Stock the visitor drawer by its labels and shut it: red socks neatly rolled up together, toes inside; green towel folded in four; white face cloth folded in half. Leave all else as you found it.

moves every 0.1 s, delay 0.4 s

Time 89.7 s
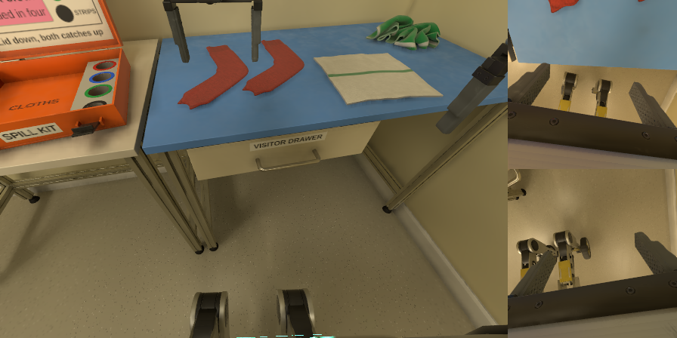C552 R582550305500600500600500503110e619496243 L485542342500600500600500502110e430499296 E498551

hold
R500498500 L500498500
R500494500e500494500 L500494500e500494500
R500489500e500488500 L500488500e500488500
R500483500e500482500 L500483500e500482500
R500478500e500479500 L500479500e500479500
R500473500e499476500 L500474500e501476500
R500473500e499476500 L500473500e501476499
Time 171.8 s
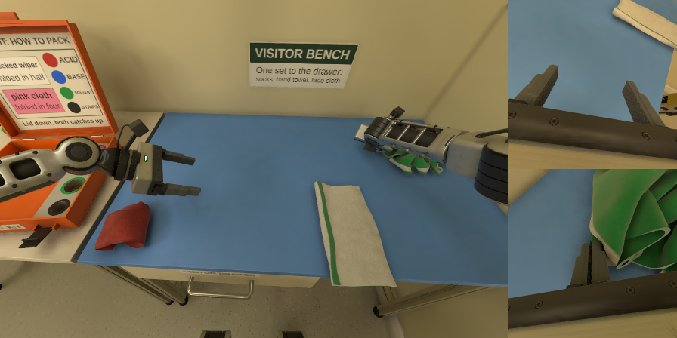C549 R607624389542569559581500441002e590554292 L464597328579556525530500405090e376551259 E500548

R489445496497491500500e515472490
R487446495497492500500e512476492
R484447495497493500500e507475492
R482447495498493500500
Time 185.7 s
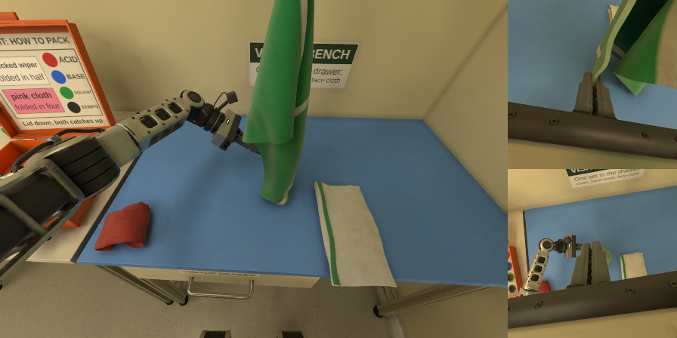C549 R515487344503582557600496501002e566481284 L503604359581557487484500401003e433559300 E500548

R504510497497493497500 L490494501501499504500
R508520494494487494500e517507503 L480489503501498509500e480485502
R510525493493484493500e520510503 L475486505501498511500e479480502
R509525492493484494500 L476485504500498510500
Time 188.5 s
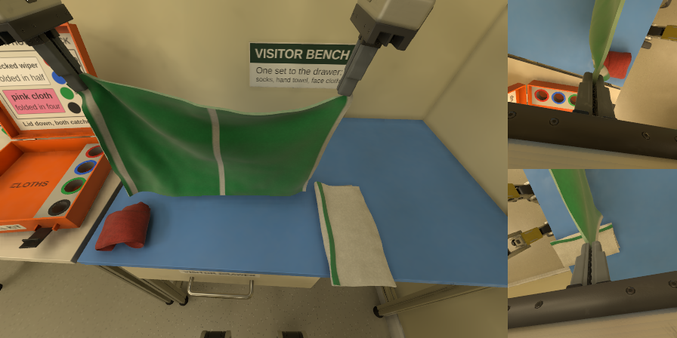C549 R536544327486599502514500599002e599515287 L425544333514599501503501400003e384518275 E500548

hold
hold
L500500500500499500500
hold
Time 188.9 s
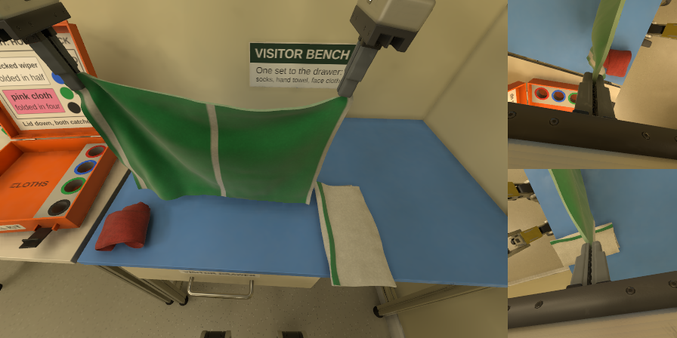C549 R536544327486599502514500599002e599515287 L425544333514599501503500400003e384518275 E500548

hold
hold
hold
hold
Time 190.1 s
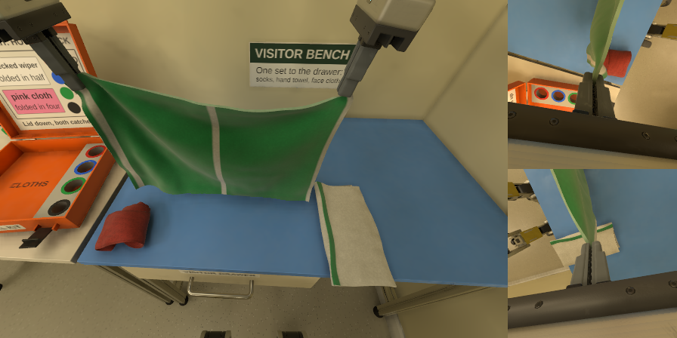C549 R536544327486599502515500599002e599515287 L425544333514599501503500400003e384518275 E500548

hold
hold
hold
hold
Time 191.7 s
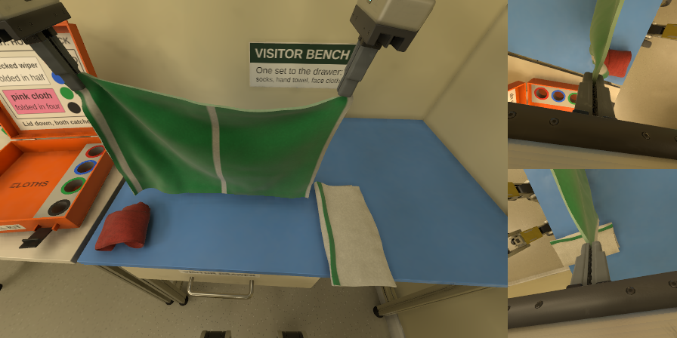C549 R536544327486599502515500599002e599515287 L425544333514599501503500400003e384518275 E500548

hold
hold
hold
hold
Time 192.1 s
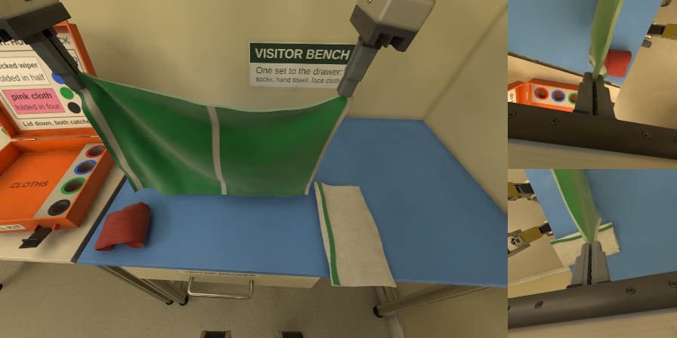C549 R536544327486599502515500599002e599515287 L425544333514599501503500400003e384518275 E500548

hold
hold
hold
hold
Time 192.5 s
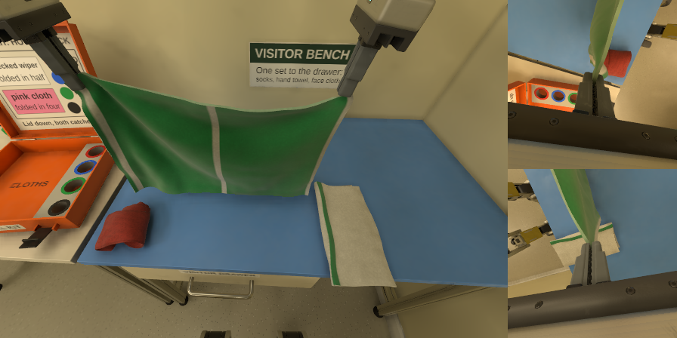C549 R536544327486599502515500599002e599515287 L425544333514599501503500400003e384518275 E500548

hold
hold
hold
hold
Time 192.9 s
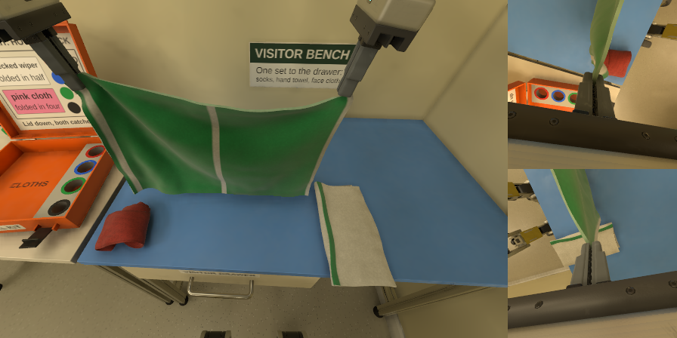C549 R536544327486599502515500599002e599515287 L425544333514599501503500400003e384518275 E500548

hold
hold
hold
R503507515503500500500 L499507514502499507500
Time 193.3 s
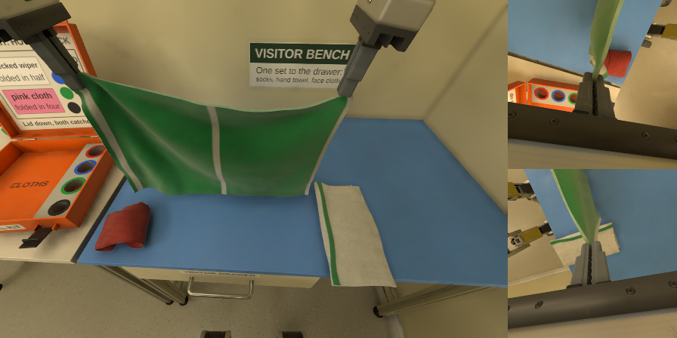C549 R536544327486599502515500599002e599515287 L425544333514599501503500400003e384518275 E500548

R505514529506500499500 L498514529505499514500
R506519536507500499500 L499518536507499517500
R505519536508500500500 L498518537508499516500
R504518538509500500500 L498518539509498513500
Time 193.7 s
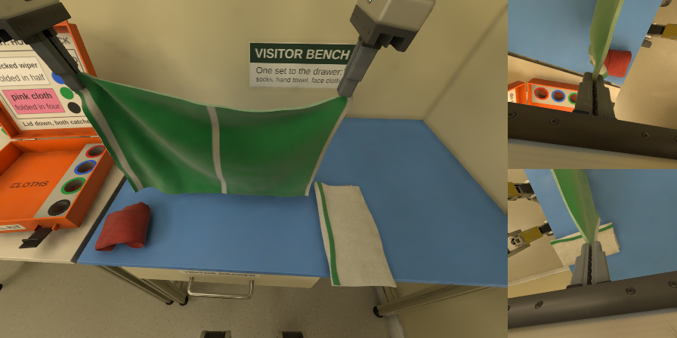C549 R536544327486599502515500599002e599515287 L425544333514599501503500400003e384518275 E500548

R504519543511500499500e493506506 L500519543511498509500
R503522547512500499500e493507506 L501521547513499505500e515505514
R503523548514500499500 L501524549514500501500e514508514
R503527547514500499500 L502527548514500499500e512513512
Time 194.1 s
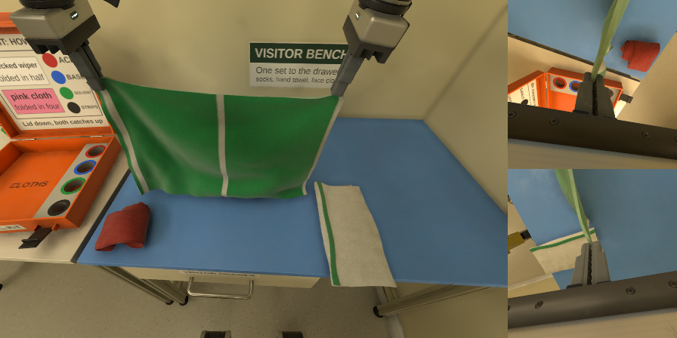C549 R538550340487598511515491598002e598519289 L424550347493599509503509401003e391517283 E500548

R502531545513500500500 L502531546514500499500e512517512
R501534543512500500500 L502533544513500500500
R502535542512500499500 L502535542512500500500
R502535541512500499500 L502536542512500499500
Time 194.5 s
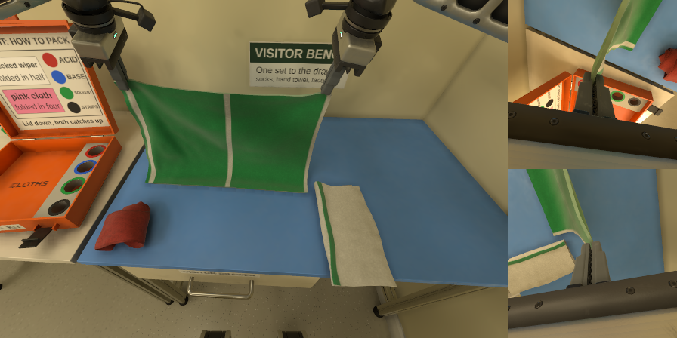C549 R540559359488595527514475596002e594522292 L425559366484596525504526403003e399519290 E500548

R502536541511500500500 L501536542511500499500
R502536541510500500500 L501535541510500499500
R502534538509500500500 L502533539510500500500
R501521523506500500500 L501521525507500500500
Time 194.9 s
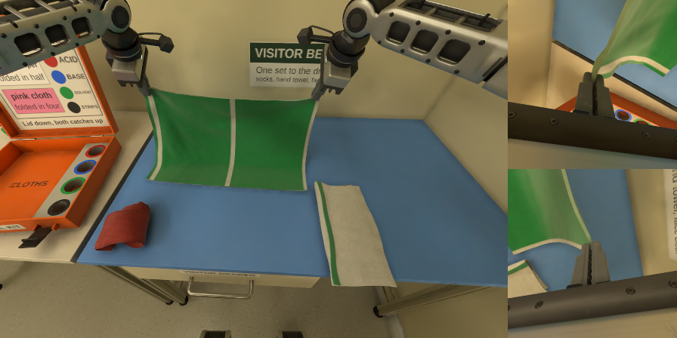C549 R541573378489590543514459590002e590530296 L426573384485590541504542409003e406527296 E500548

R500507508
hold
hold
L500501501
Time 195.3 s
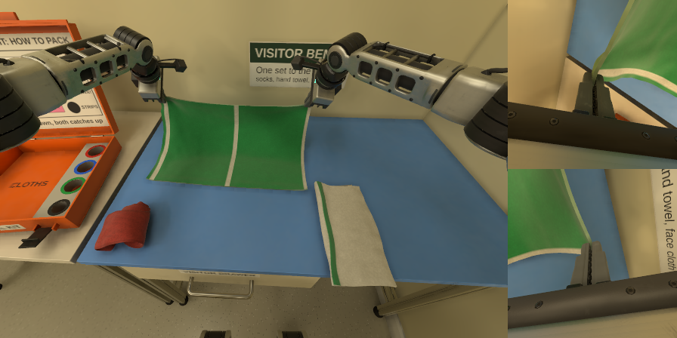C549 R542588394489583555513447583002e580539300 L427588401486584552504553416003e419537302 E500548

hold
R500500500
hold
hold
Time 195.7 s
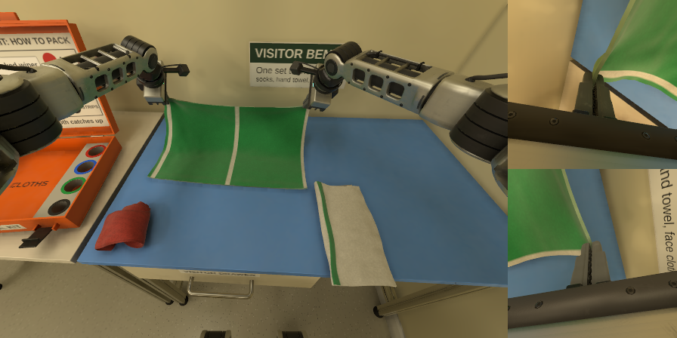C549 R542590397489582557513445582002e579541300 L427590403486583555504556417003e422538303 E500548

hold
hold
hold
R499499496 L499499498
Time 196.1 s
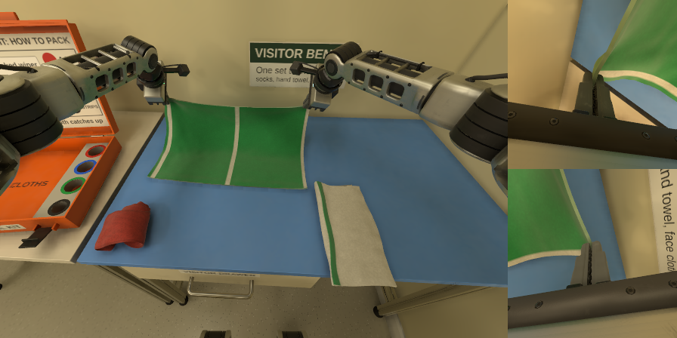C549 R542590397489582557514445582002e579541300 L427590403486583555504556417003e422538303 E500548

R495498478498500500500e518493494 L494498488499500500500
R491498457497500500500 L488498476497500500500
R490503447496500500500 L487503466496500500500e458493481
R492511446496500500500 L490510461497500500500
R495521449 L494521457497500500500
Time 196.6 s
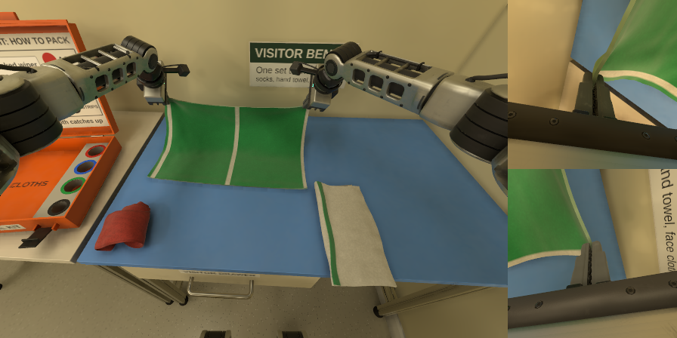C549 R542590395489582556514445582002e582540299 L427590402486583554504555417003e418538301 E500548

R497527451498500500500 L496528454
R498530454 L497531454
R498531457 L498532457
R498532461 L499533462499500500500
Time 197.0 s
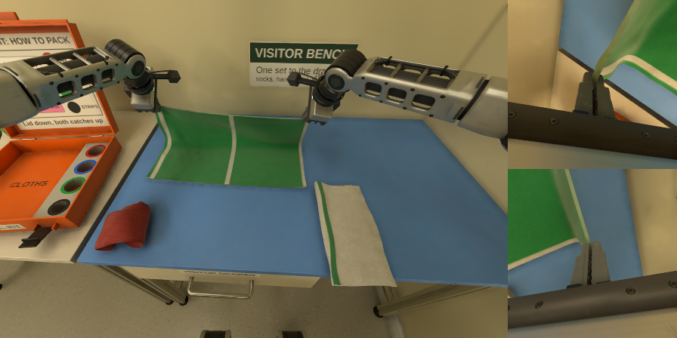C549 R538591376489584553513449585002e592539294 L422591391485585551504552415003e405536295 E500548

R499533466e508512490 L499533466e486507484
R499532470 L499532470
R499529474 L499529474
R499525479500500500500 L499526479501500499500
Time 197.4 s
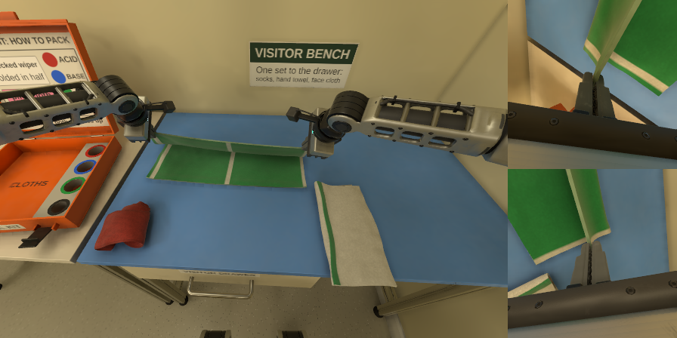C549 R536605355489585552513450585002e602546286 L421605370485585550504551414003e390541283 E500548

R499520485501500500500 L499520485
R499511492 L500512492501500500500
hold
hold
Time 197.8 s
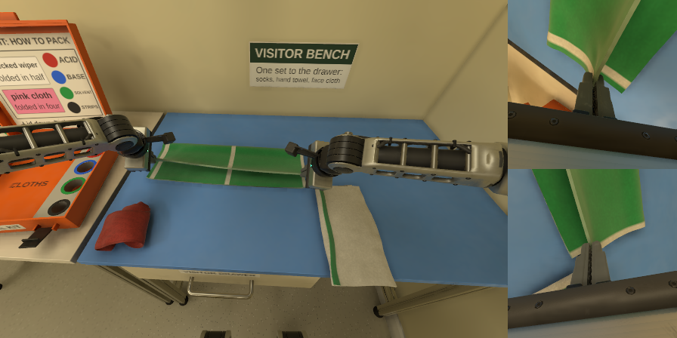C549 R536617344489585552514450585002e604550283 L420617359485586549504550414003e386544279 E500548

R500500500
hold
R500500499501500500500 L500499497501500500500
R500500499502500500511 L500499495502500500510
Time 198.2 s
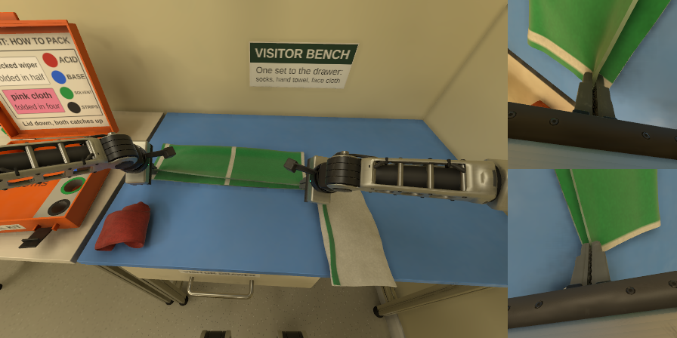C549 R536622340489584552514449585002e604553282 L420622354486585550504551414003e385546277 E500548

L499500496
R501500499 L499500498
hold
R500500500500500500513 L500500500500500500513
L500499500
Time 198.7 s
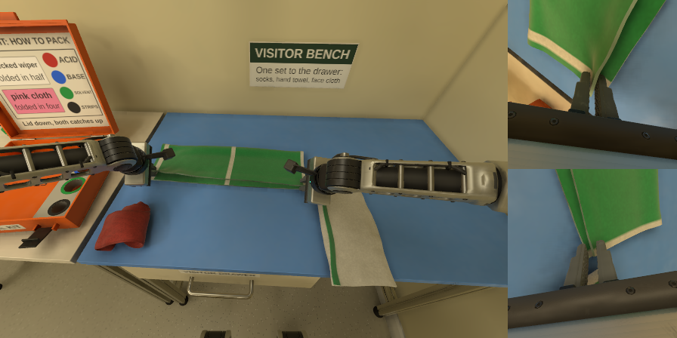C549 R536622339489584554513448584013e604554281 L420622353485584552504553415013e385546276 E500548

R501499500 L499499500
R510495498 L490496499
R520489497 L480490499
R523479496498500500500 L476479499498500500500
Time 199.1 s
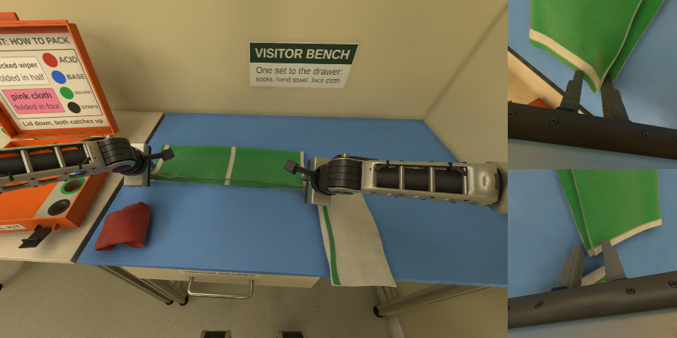C549 R536622339489584554513448584026e604554281 L420622353486584552504553415026e384546275 E500548

R520471498496501501500 L480470497497501499500
R507468504492505503500 L492467489499506495500
R493470509489510505500 L505468479502511490500
R482474511489513506500e483488522 L511469475504513487500
